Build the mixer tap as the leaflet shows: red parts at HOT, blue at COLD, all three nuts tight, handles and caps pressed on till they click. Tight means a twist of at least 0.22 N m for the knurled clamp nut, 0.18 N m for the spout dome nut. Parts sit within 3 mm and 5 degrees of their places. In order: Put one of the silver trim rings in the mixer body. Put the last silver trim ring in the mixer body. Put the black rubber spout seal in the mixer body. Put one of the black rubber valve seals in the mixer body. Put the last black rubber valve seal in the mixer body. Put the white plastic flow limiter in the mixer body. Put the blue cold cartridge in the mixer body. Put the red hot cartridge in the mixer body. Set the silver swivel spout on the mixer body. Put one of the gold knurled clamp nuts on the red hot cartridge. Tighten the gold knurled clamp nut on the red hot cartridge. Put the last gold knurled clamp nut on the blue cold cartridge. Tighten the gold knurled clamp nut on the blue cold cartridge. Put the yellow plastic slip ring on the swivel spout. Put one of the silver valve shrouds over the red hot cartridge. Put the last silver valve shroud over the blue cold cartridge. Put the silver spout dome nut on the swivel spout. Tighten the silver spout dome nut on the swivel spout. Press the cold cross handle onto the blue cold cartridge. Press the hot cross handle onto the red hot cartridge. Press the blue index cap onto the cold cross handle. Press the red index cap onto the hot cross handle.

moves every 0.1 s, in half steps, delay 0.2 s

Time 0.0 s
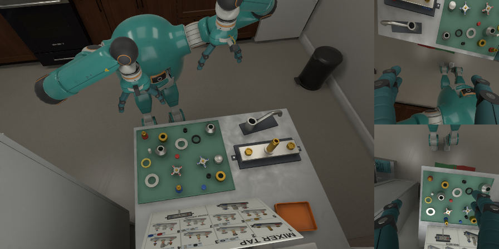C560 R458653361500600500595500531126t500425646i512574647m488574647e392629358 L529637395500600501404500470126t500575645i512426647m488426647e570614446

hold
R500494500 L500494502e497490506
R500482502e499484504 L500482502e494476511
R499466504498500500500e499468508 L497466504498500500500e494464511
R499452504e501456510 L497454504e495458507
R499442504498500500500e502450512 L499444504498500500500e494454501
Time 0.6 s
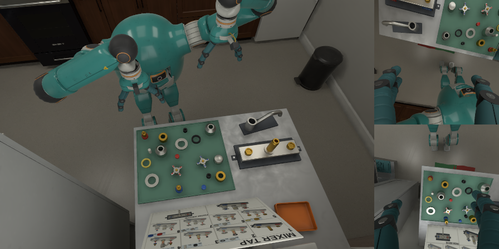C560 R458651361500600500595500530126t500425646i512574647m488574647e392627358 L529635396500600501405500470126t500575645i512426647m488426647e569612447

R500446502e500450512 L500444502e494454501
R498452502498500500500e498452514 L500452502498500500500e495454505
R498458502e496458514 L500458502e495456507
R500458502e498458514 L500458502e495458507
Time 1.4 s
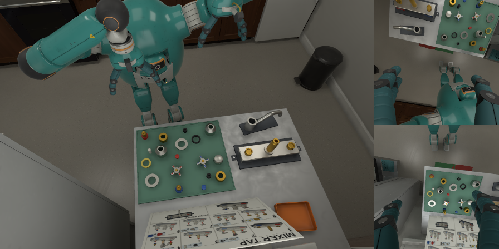C560 R458628362500600498595500530126t500425646i512574647m488574647e392607364 L528612397500600499405500470126t500575645i512426647m488426647e567593449

R500470498e500468524 L503468496e487464508
R501480494502500500500e500472526 L503478492502500500500e484464512
R503494492e500480526 L504494488504500501500e484472510
R503510490504500501500 L504508488504500501500
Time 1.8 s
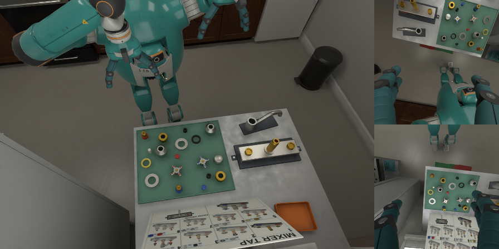C560 R458620362500600499595500530126t500425646i512574647m488574647e392598369 L528604397501600498405500470126t500575645i512426647m488426647e564584451

hold
hold
hold
hold
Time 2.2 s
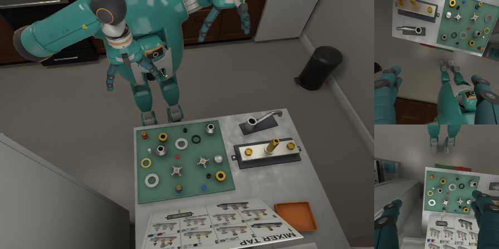C560 R458623361500600502595500530126t500425646i512574647m488574647e393597372 L529606395500600502405501470126t500575645i512426647m488426647e562581452

B500500498
L500498500 B503500488
B506501473
B510501457
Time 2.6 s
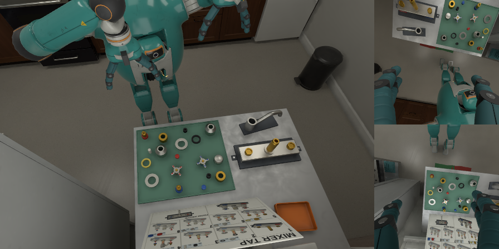C560 R458621361500600501595500530126t500425646i512574647m488574647e392597372 L528605395500600501404500471126t500575645i512426647m488426647e562581452

B513501444
B515501435
B515501430
B515501430
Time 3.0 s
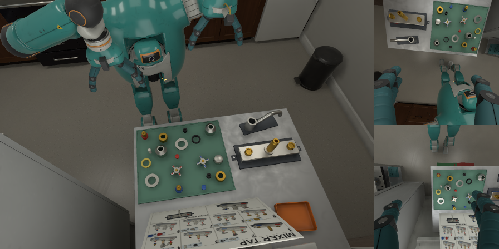C560 R444621356500600501599500516126t500425646i512574647m488574647e383597375 L519605380500600501401500484126t500575645i512426647m488426647e561581435

B515501434
B513501442
B510501453
B507500466
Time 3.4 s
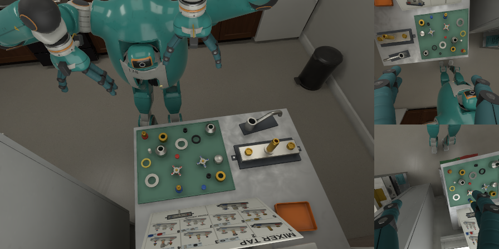C560 R423621353500600501600500496126t500425646i512574647m488574647e367597384 L501605361501600501400501505126t500575645i512426647m488426647e553581406

B504500482
hold
hold
hold
